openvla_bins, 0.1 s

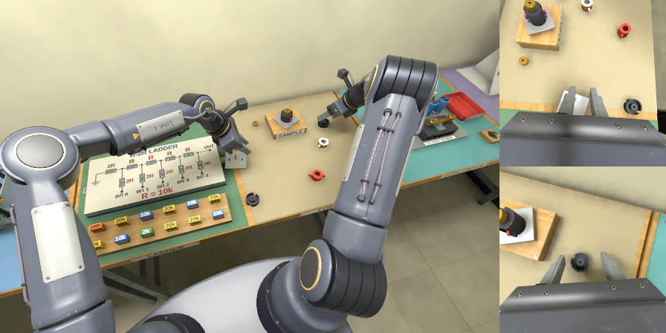R 289 -197 912, -31 15 94, 79 -51 34, 64. L -13 -62 766, 52 35 78, 28 80 -54, 25. Camera 692, 0 -57 -82

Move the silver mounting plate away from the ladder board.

128 126 125 128 128 128 148 124 127 130 126 119 116 83
